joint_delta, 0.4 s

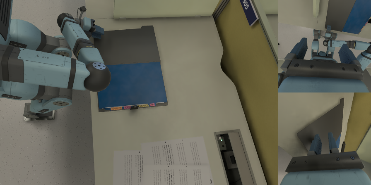R joints 74 10 -117 114 10 -97 -155, 469 16 44, 85 0 -53, 53 5 85, 23. L joints 117 25 -93 94 115 -97 70, 551 78 461, 0 0 -100, 0 -100 0, 94. Torso joints 232. Camera 487 -632 899, 15 33 -93, 98 -13 11

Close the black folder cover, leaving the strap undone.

R491499489488487511506500
